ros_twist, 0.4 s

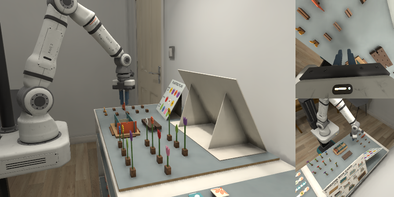R 465 143 97, 0 -1 -100, 75 -66 0, 16. Camera 161 -956 359, 36 91 -21, 93 -37 -1

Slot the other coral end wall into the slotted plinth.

twist: {linear: {x: 0.064, y: 0.262, z: 0.006}, angular: {x: -0.02, y: -0.01, z: 1.06}}
gripper: {position: 0.016}
